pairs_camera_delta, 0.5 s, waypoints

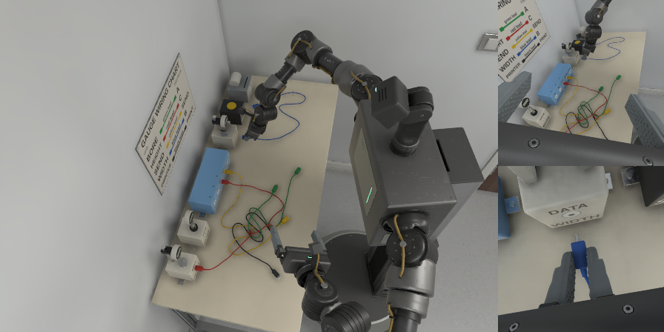R -9 -133 1817, -37 40 84, 22 -84 49, 15. L 122 180 1076, -18 -57 80, 94 15 32, 110. Base. Camera 2345, -8 -53 -85

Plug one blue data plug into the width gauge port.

R: position x=-9 y=-1 z=+2 rotation rx=+0.0 ry=+0.0 rz=-0.1 grip=-15 | L: position x=+0 y=+0 z=+0
